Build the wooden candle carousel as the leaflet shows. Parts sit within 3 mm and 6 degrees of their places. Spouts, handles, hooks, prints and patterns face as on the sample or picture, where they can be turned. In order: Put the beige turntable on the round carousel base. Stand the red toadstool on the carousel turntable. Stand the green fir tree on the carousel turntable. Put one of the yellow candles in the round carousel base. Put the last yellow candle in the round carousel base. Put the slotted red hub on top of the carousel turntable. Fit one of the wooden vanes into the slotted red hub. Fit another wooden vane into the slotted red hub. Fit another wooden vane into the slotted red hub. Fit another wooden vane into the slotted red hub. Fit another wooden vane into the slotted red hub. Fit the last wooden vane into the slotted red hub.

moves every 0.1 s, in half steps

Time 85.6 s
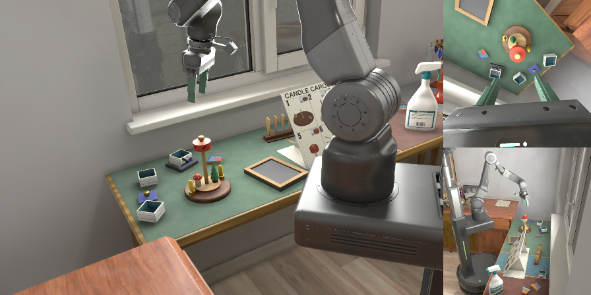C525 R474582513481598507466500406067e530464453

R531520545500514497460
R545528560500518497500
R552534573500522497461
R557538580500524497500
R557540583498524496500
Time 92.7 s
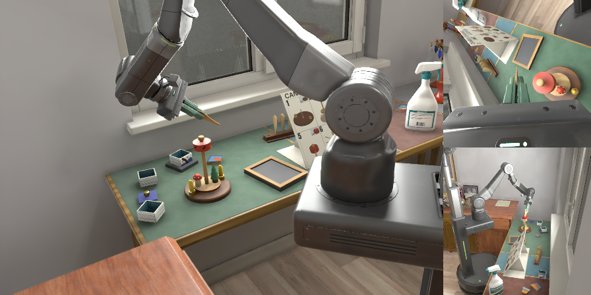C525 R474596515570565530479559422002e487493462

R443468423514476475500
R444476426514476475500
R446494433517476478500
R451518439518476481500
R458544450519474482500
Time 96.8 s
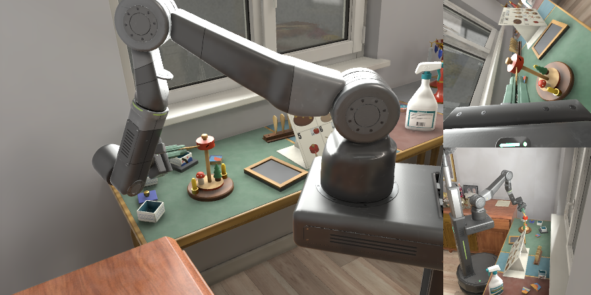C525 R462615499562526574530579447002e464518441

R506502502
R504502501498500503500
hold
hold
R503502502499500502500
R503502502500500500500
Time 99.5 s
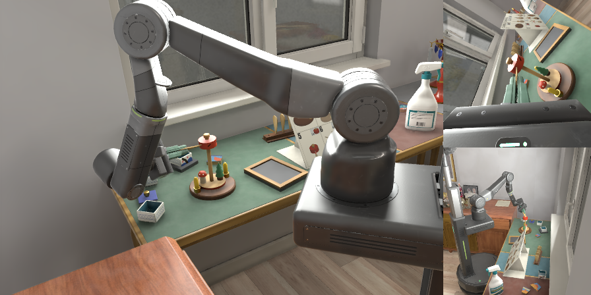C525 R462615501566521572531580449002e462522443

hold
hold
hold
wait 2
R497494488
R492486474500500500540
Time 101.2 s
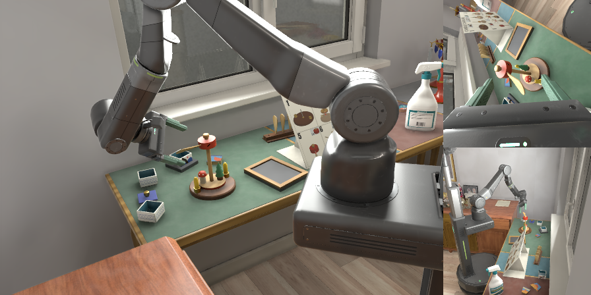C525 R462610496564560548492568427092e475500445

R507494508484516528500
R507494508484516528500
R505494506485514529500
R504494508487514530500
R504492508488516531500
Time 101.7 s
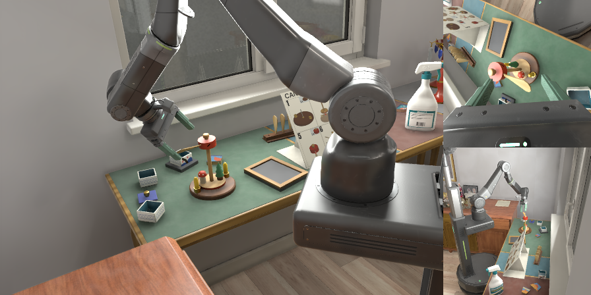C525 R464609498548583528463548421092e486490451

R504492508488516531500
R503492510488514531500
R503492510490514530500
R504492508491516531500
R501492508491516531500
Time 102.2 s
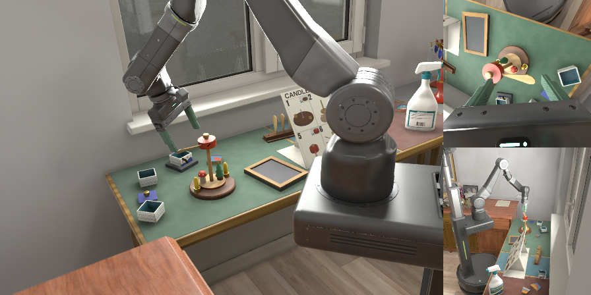C525 R464607501525596513440526424092e497481456

R501492508491514528500
R502496507492510524500
R505508504495508516500
R503520502498504509500
R502518501
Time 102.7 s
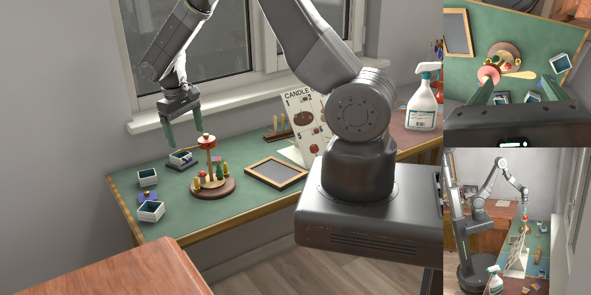C525 R464609503507600506430509429092e502478459

R503510500499500502500
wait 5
R501500498
hold
hold
R501498498
hold
R501500498
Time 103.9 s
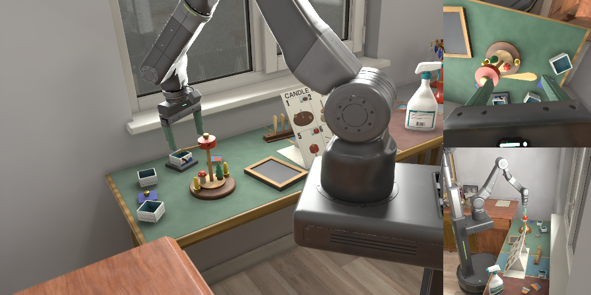C525 R464610503506600505430508429092e502479460

R503512500
R503524502503502500500
R503528502
R503524500
R503516500
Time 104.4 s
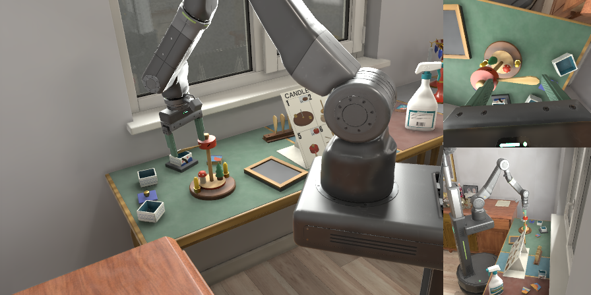C525 R465615503507600507429509430092e499482461

R503506500499500502494
R504504501
R506504505500500500487
R506504505
R508504503499500502481
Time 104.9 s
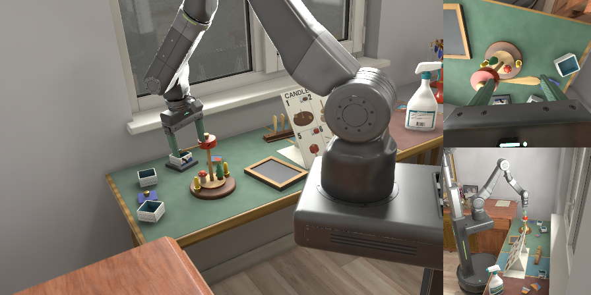C525 R465616504507599507430510430081e498483462

R508502503
R508502503
hold
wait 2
R503504500499500502506
R501502498
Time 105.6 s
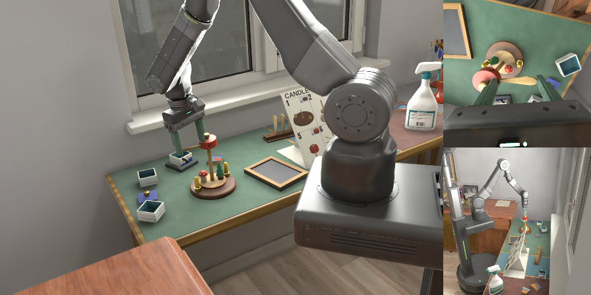C525 R466616505507600507430510430075e499482462

R501498498
R501494498
R501492498
hold
hold
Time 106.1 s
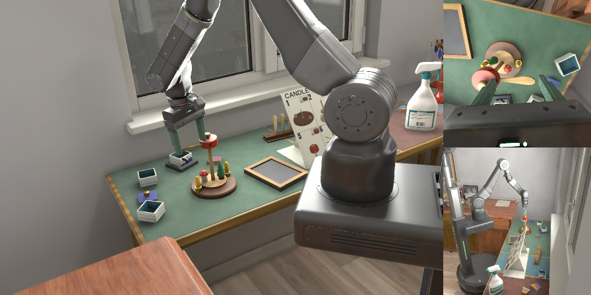C525 R466615505506600506429509430081e500482462

hold
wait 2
R503500500502500497500
R506502502504500495500
R504506501
R503508500
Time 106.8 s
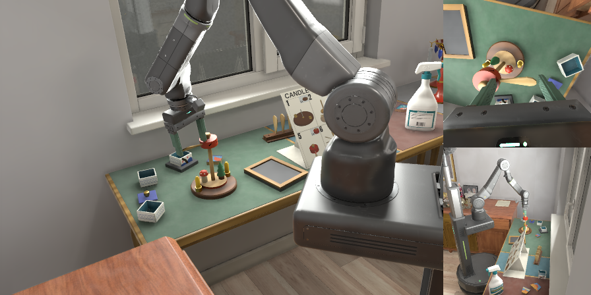C525 R467616505508599508430512430081e499482462

R503508500
R503508500500500500495
hold
R504506501499500502491
R506506502
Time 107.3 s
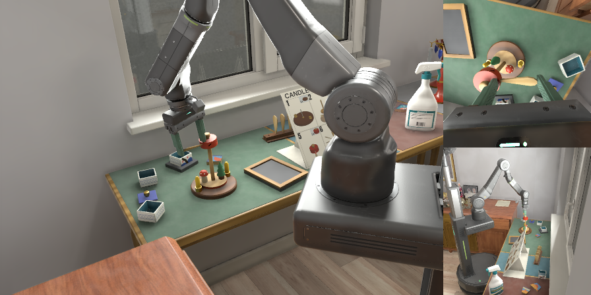C525 R467617505509599509430513430075e498483462

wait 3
R503506500499500502506
hold
hold
R502504501497506500510
R499502504497512500500
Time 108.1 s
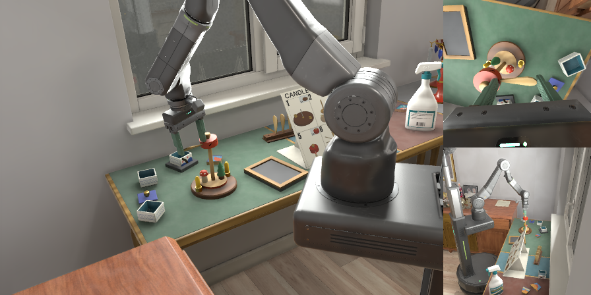C525 R467617506509599508427512432074e498483463

R495502509499518502500
R494502511500526500500
R495504514500532500500
R493502515499536502490
R492500517500538503500
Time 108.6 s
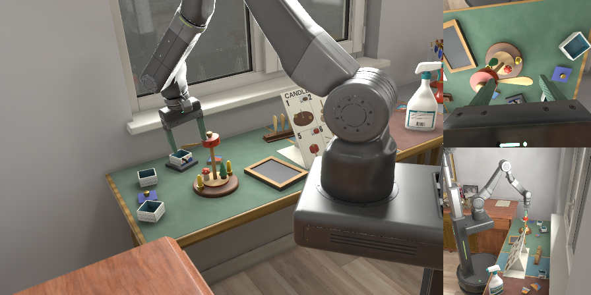C525 R465617509511599505412512455085e497485465

R495502516500538500500
R495502516500538500500
R497502518499538502500
R498502519500538503500
R501502518502536501500
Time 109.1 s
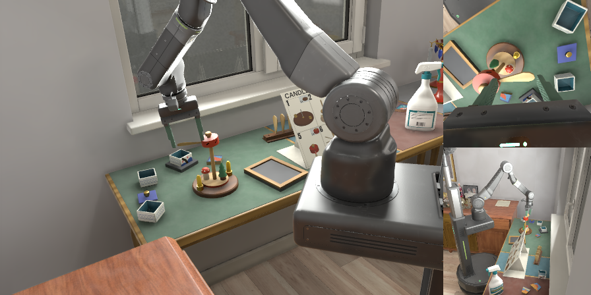C525 R463617515512599502401512488075e496487469

R499502517500536500500
R501502518499536502500
R502502517500534503500
R505502514502532501500
R504502511500524500500
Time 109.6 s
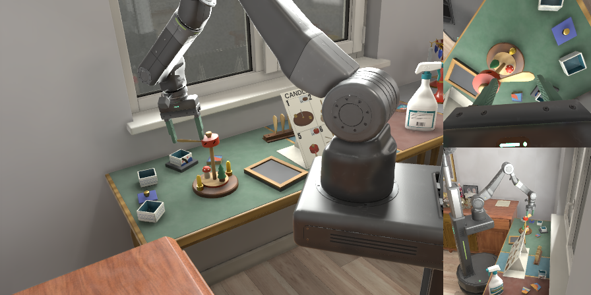C525 R463617519512599498403512519075e496490473

R505502506499516502500
R503502502500510503500
R503502500502504501506
R500498500
R498496499
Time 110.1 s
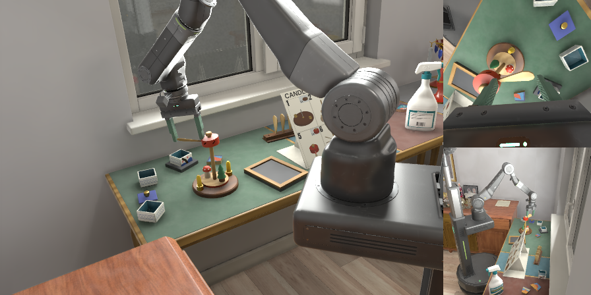C525 R463616520512599498404512524075e497490474

R498496499499500502500
hold
hold
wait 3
R500482500
R500466503500500500460
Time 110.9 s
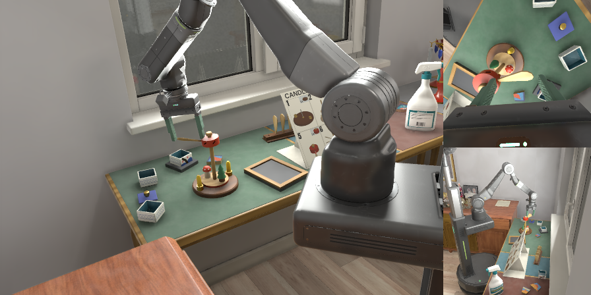C525 R463615520511599497404512524081e497489473

R513452515502496501460
R533450533502492501460
R554468552500486503500
R567492567500484503500
R572508574502484501460
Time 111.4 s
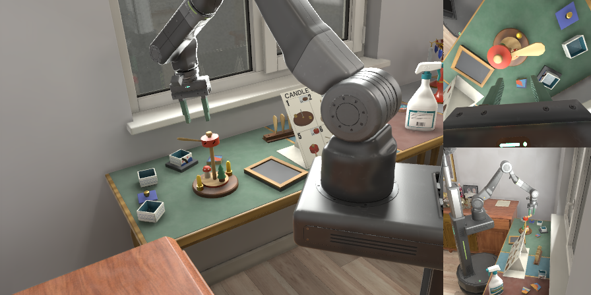C525 R473606532510600498402510515041e506485477

R575516573503482502475
R573520572502482504500
R573522572502484504500
R573520572503484502500
R573520572503482502500
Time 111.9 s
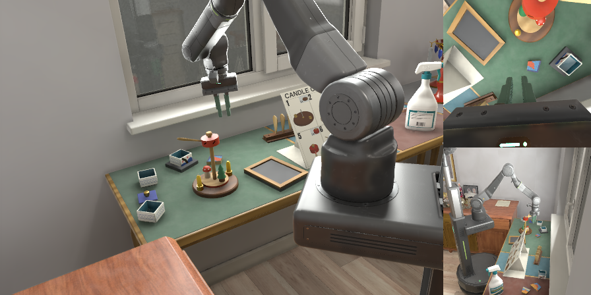C525 R493612552506600501400506499016e515488490

R573520572500482503500
R572520571500484503500
R572518571502484504500
R573518569502484504500
R574520570502484501500
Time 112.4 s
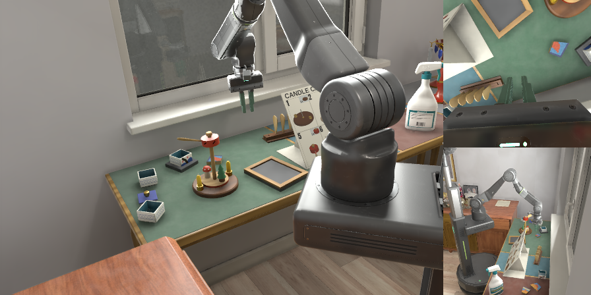C525 R513618572503600502401503483016e525496504

R573520572502482501500
R572518571502482504500
R570518570502484504500
R567520564500486503500
R557522554500488503500
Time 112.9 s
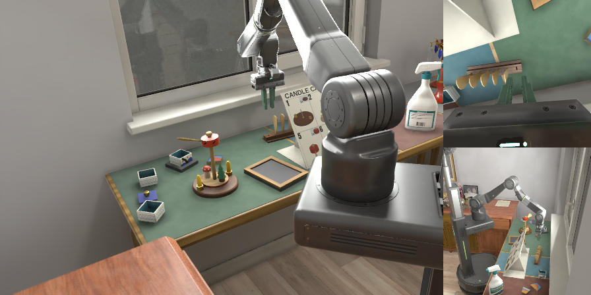C525 R532624592500600503405500468016e536508517

R536524535502492501500
R518526516
R506518505501498498500
R503510500
R498502499502500501500
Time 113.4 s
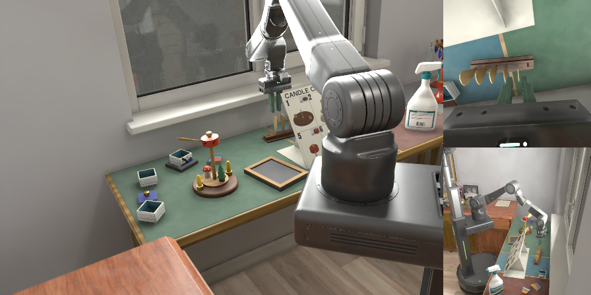C525 R537629598499600503407500464016e538514522

R500498497
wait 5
R500498497
hold
hold
hold
R501508498
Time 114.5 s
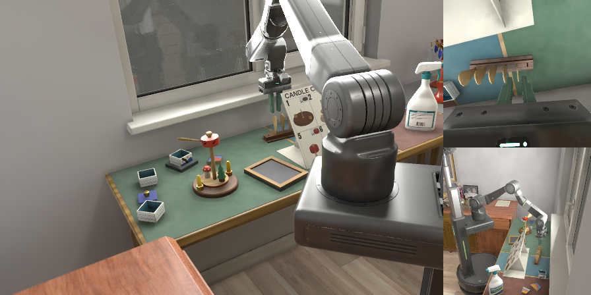C525 R537630597499600503407500464016e538514522

R501522498
R501536498
R500542500
R500536500
R500526497500498500500
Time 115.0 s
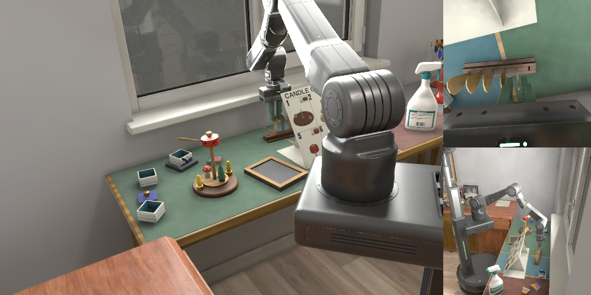C525 R537639598499600503407500464016e538520525

R500512497
R501506498
hold
hold
R500498497500500500484
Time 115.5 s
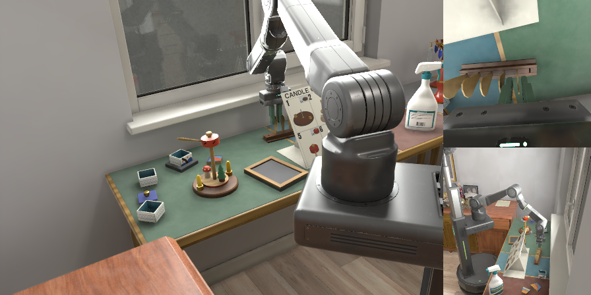C525 R537641598499600503407500463016e538522526

hold
hold
hold
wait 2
R501482498
R500464497
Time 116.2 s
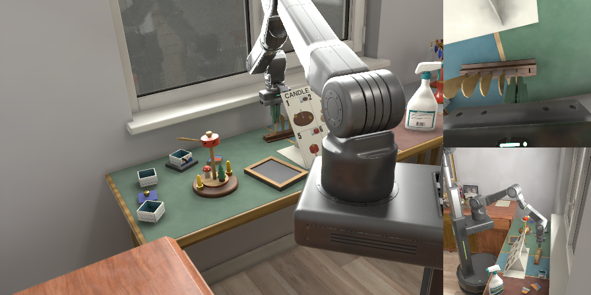C525 R537640598499600503407500463002e538521525

R497448490501498498500
R489440479501494493500
R472446451499488484500
R456458426498480476500
R448464414498476473500
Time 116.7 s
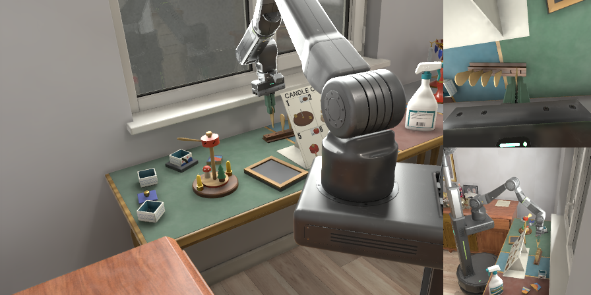C525 R531627588509600503411510455002e532508516

R446464413496474472500
R448464414496474472500
R448464414499474472500
R449464412499476472500
R448464414501476473500
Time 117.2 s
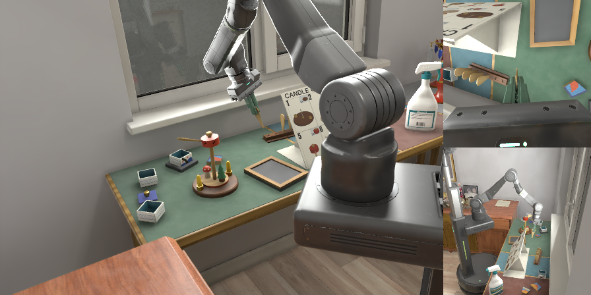C525 R516617565534594507430531435002e516496500

R448464417501476473500
R448464417502476474500
R448464417505476474500
R447462416505476474500
R445462417507476475500
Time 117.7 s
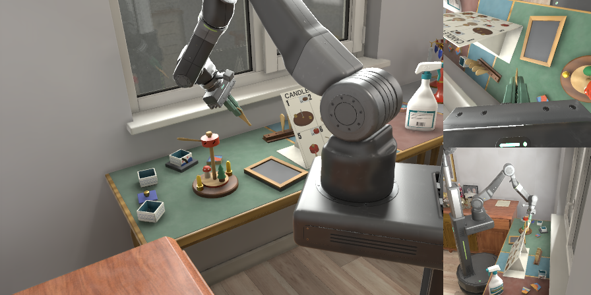C525 R501607542554582521457548423002e503489481

R446462420510476475500
R446462420510474475500
R444462419511474476500
R444462419514476475500
R443462420514476475500
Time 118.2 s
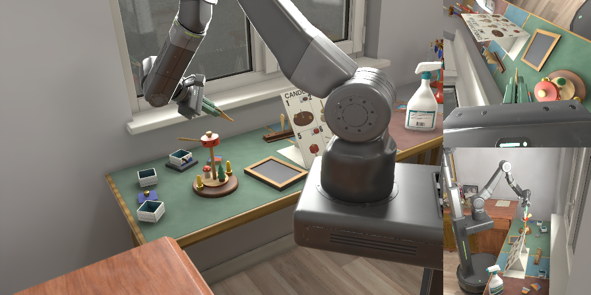C525 R486597520563564543489563423002e492487461

R443468423511476476500
R446478426513476477500
R450498431516476477500
R454520439517474478500
R458546447519474479500
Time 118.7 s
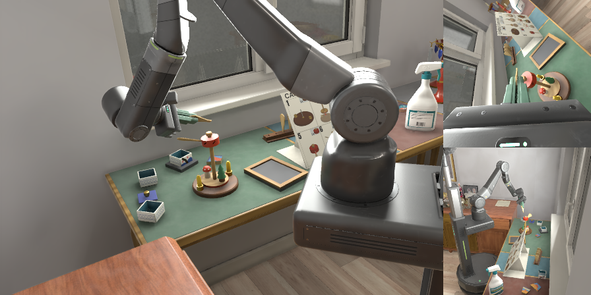C525 R471594501562542566522572434002e480494443

R463566453519474482500
R470574464518476483500
R477570474515480487500
R494550495512486491500
R509528515505492496500
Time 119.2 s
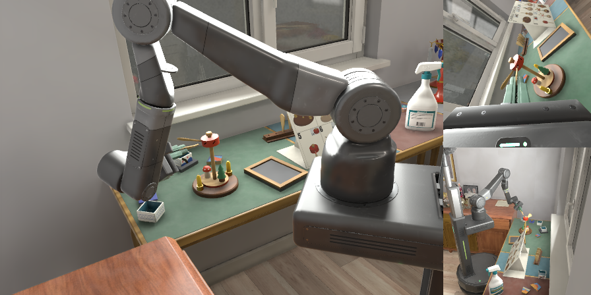C525 R463612492552521583544576453002e465515434

R514512518
R509504512500500500500
hold
R503500502
hold
hold
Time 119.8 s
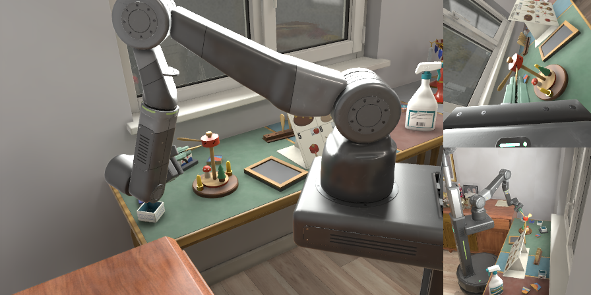C525 R465614495551520583545576453002e464516436

hold
hold
hold
R503498502
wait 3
R508502509
R512504517
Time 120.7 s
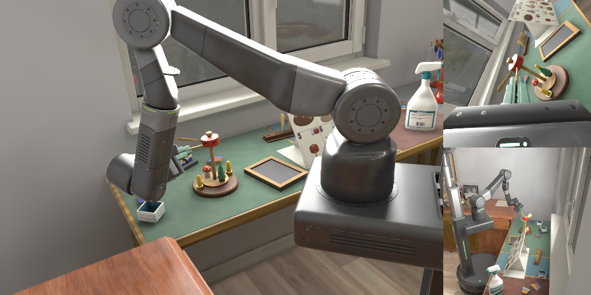C525 R466614497551520583545576453002e464516437

R512502520
R511500516
R509500512
R507500508
R506500505
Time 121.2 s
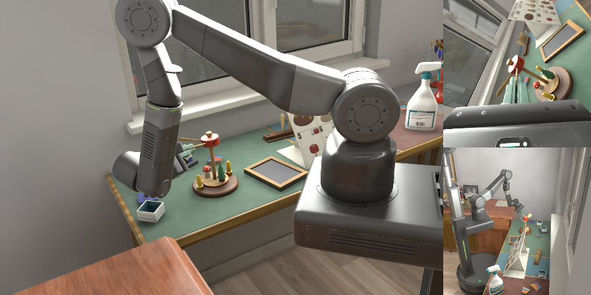C525 R468615500551520583545576453002e464517440

R505500504
R504500505
R504500505
R505500504
hold
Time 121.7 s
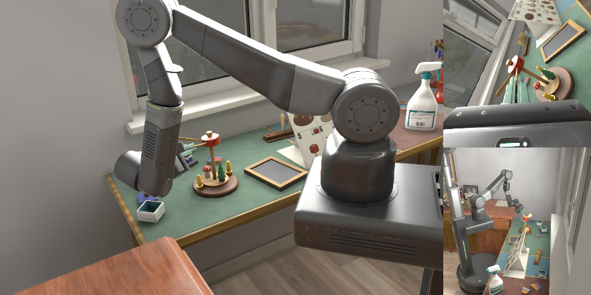C525 R468615501551520583545576454002e464517441

hold
hold
R499500502499504502500
R496498505496510502500
R492498507497516500500
R490498510500522500500
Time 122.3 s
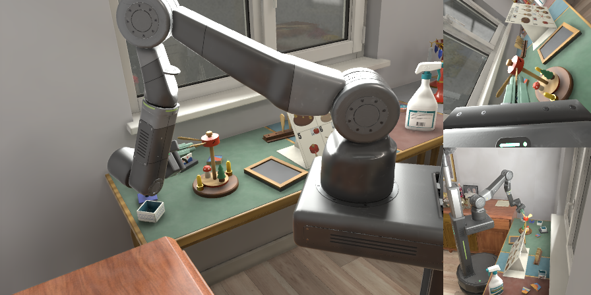C525 R467615502559522578540576449002e464517443

R489500511502524501500
R489500511502522501500
R491500508500518500500
R496500505500512500500
R500500503500506500500
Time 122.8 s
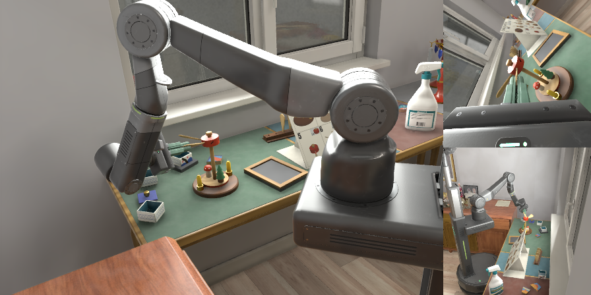C525 R464615504571521567531576443002e463522447

R500498503500502500511
hold
hold
hold
hold
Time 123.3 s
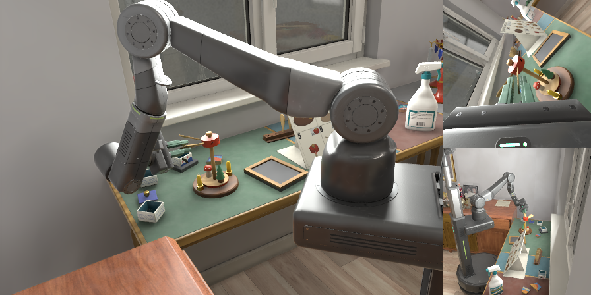C525 R464615505572521567531576443013e463523448

hold
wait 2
R497492488
R492484474499502502540
R490478464496504505540
R490476464494506511540
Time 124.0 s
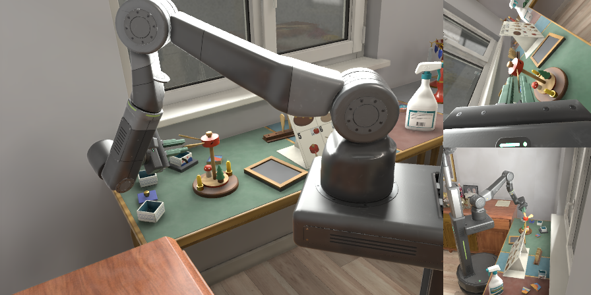C525 R462611499572524565528576441020e463520444

R498484480490510520540
R507492498485514526540
R511496509482516527540
R509498507482516527500
R509498507482516529500
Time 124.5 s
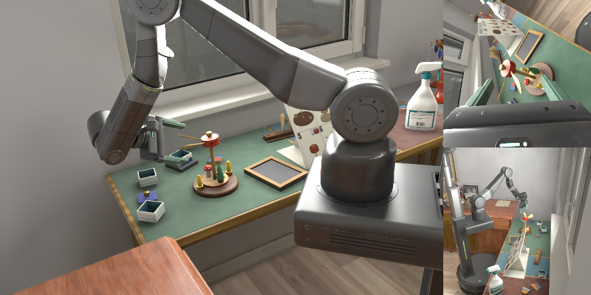C525 R463610498571550550502570428092e470508446

R508496506482514529500
R508496506485514529500
R508496506485516529500
R507496508485516529500
R507496508487516530500
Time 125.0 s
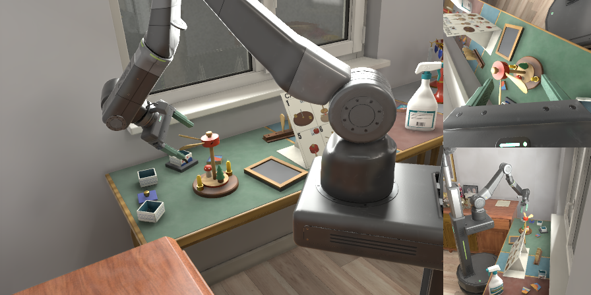C525 R465609500560574531473555421092e480496452

R505494506488516531500
R505494506488514531500
R505494506490514533500
R505494509491516531500
R504492508493516532500
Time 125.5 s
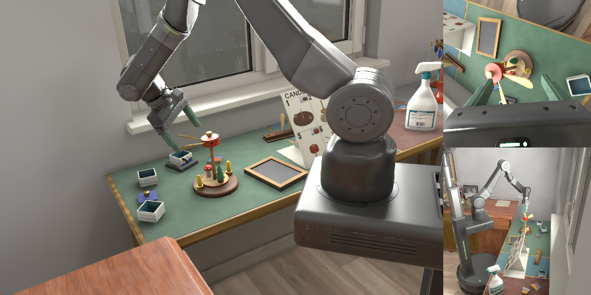C525 R466608502540590517450538422092e491486456

R504492508493516532500
R504492508493514532500
R502492507494514531500
R502492507494514528500
R502496507493512525500
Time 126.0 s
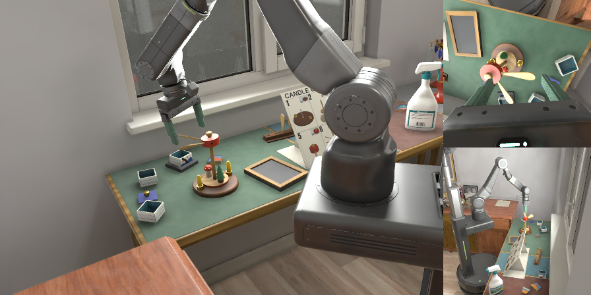C525 R466606505512599506431513429092e502479459

R502510507497508518500
R503522502498504509500
R503518500499502504500
R501508498
hold
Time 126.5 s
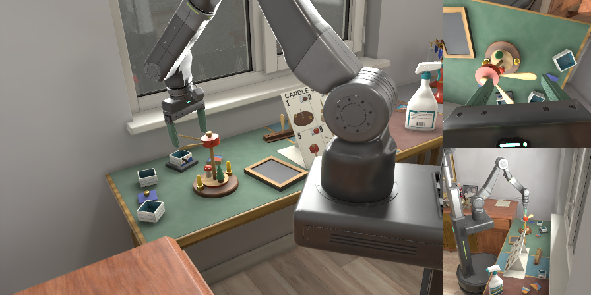C525 R466610506505600505428507431092e503479462

R501500498
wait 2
R503514500501502498500
R503528502
R503532502501502498500
R504526501
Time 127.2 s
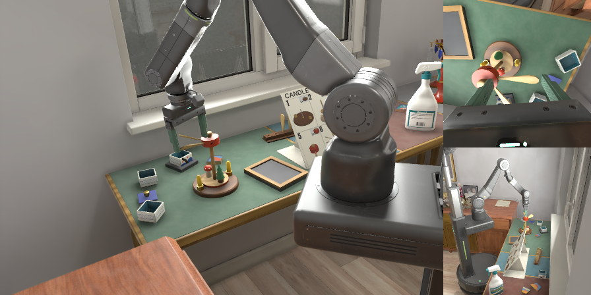C525 R467615506507600505427508432092e500482463

R503516500
R503508500500500500493
R504508501
R506508502500500500486
R509508505501500498500
